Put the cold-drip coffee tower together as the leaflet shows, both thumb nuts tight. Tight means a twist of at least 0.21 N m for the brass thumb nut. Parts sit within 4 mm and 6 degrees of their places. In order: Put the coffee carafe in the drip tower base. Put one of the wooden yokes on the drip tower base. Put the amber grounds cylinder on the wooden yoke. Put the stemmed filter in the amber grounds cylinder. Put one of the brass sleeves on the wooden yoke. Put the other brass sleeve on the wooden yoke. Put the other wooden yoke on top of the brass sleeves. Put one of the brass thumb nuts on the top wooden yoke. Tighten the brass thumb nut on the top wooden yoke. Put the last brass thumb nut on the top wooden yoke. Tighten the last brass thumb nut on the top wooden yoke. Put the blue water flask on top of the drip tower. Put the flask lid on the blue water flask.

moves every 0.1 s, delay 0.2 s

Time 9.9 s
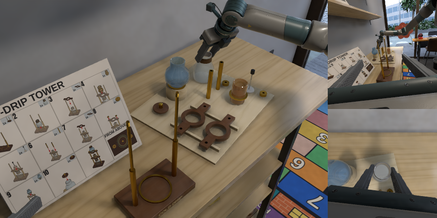C542 R542677523476588540585500552054e636625460 L462627323547510588588500453128e493608206

R495432492500498500500
R493431485500498500500
R492434475500498500500
R492442461500498500500
R492451449500498500500
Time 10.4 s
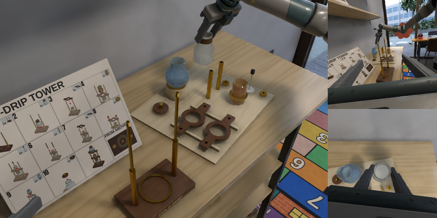C542 R540655520475588540584500554054e635618465 L463627323547510588588500453128e493608206

R493462440500498500500e491488505
R494472433499497500500e494482508
R495479430e495479509
R495485428499497500500e493476510
R496489427e489471511
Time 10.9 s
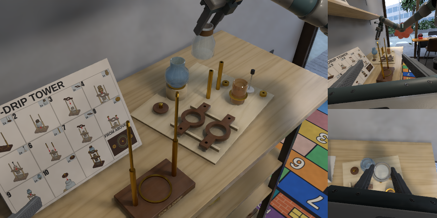C542 R536635497473588540583500556054e632612468 L462627323547510588588500453128e493608206

R496492426499498500500e484468511
R497494426499498500500e479466510
R497495426499498500500e471467507
R497495426499498499500e464464506
R496494425499498499500e457462504
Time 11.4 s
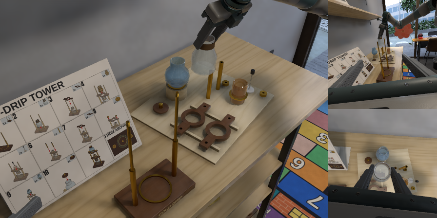C542 R533631468472588539581500559054e628600472 L462627323547510588588500453128e493608206

R496494426499498500500e450459499
R496494426499498500500e445458495
R497494426499498500500e440455490
R497494426499498499500e434450484
R497494426499498499500e430445476 Le498501502
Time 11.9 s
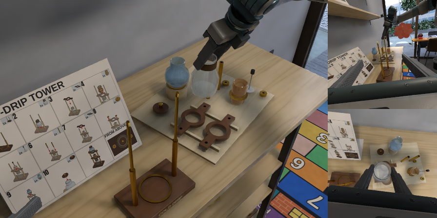C542 R530629438471588538579500561054e610585473 L462627323547510588588500453128e493608206

R497494426499498499500e428442468
R496496426e427440460
R495498427500498499500e427439450
R493503428500498500500e429453442
R490509430500497500500e434475439
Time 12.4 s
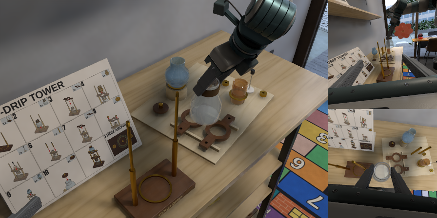C542 R527627408470588537578500563054e582564464 L462627323547510588588500453128e493608206

R485520435e441501442
R479530443499497500500e451520449
R474542458499497500500e464533461
R470552473e475540471
R469558488e486542483 Le499502502
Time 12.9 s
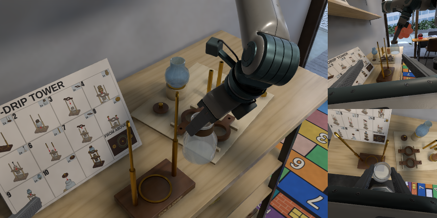C542 R520634382469588536575499566054e555555441 L462627322547510588588500453128e493608206

R468561499500498501500e493541491
R467560507500497501500e498539495
R467557513e504543501
R467547519e508537506
R469537524
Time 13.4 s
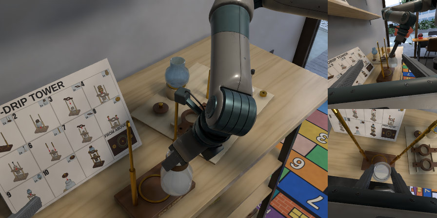C542 R507658378469588535574499568054e548571433 L462627323547510588588500453128e493608206

R475524524
R482515520
R489506513
R495502507
hold
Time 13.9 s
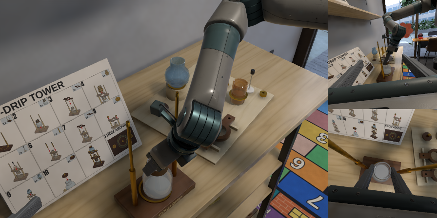C542 R496671386468588535573499568054e550581435 L462627323547510588588500453128e493608206

hold
hold
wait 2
R502502500
R502506500
R502509500
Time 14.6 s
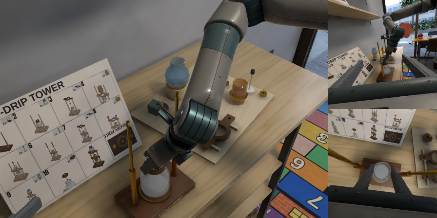C542 R495672387468588535573500568054e551582435 L462627323547510588588500453128e493608206

R502509500
R501506500
R501503500500499500516
hold
hold
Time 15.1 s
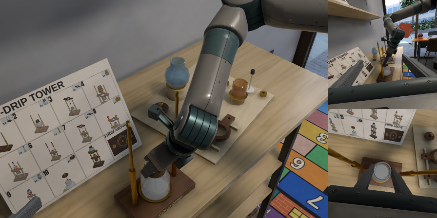C542 R495675387468588535573500568054e551584435 L462627323547510588588500453128e493608206

hold
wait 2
R504494499
R506488496
R510482492e496488498
R513480487500499500500
